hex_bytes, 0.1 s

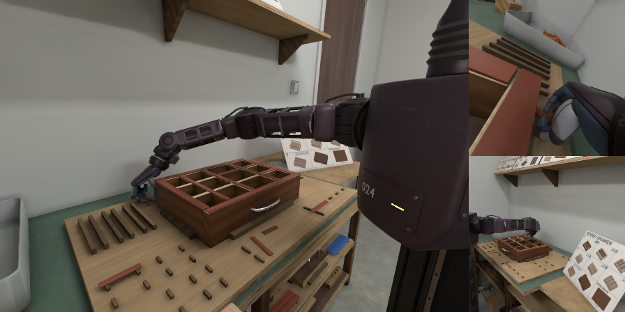R -273 305 603, 8 98 -16, -89 0 -45, 4, tips 15 23 91, 16 44 92, 6 36 62, -8 34 55, -18 32 50. Base. Camera 322, 0 25 97, 100 0 0

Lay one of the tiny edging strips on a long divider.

800800800800800800FFF8008237F27FD7E77DC8008007E58017FD7D880B8007E5800800800
